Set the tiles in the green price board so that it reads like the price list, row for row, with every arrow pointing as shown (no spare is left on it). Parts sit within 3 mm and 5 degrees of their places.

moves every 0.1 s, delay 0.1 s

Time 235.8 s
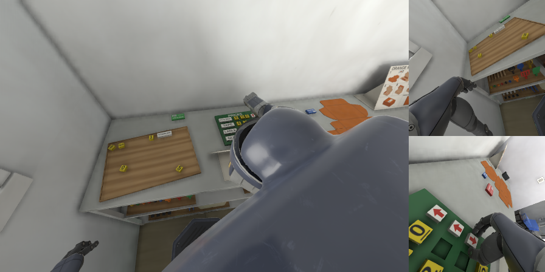C553 R595669402503598483598500518035t515522625i524572625m507572625r490542557l478541552e570588333 L420640235500600500546500411096t515512623i521394624m504394625r487393622l472396602e492625188 E453552

R500454498r500498506l500499503e519476495
R500443499r500498505l500500502e519470495
R500438499r500499504l501500502e516469495
R499438498e513468496
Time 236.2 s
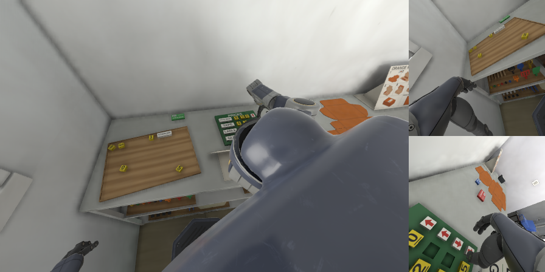C553 R595648403503599483598500518047t515516625i524578625m507578625r490540564l478539556e578578331 L420640235500600500546500411096t515512623i521394624m504394625r487393622l472396602e492625188 E453552

R492441493500499500500r500500502
R481447487500497501500l500500502
R467462479501494501500
R455480472501491502500l500500502e513489486
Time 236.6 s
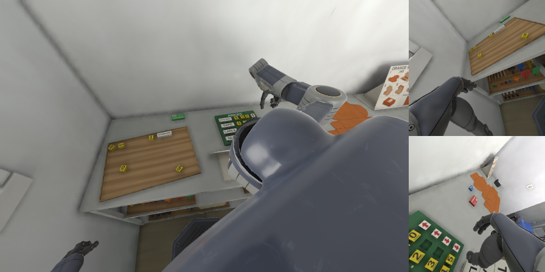C553 R589624399504599484598500522047t515516625i524578625m507578625r490540566l479539558e584566327 L420640235500600500546500411096t515512623i521394624m504394625r487393622l472396602e492625188 E453552

R448493468501490502500
R446498467501491502500
R445500467501491502500e502498498
R445501467501490503500e498480504 Le502496499
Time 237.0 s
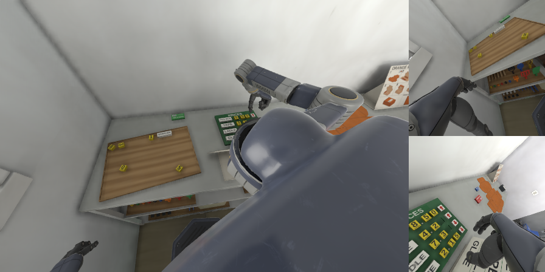C553 R567620386504599487594501535047t515516625i524578625m507578625r490540566l479539559e589563322 L420639235500600500546500411096t515512623i521394624m504394625r487393622l472396602e492625188 E453552

R445500467501490503500e492465509
R445500467501490503500e486465514
R446501466501490503500e481476517
R446501467501490503500e477482520
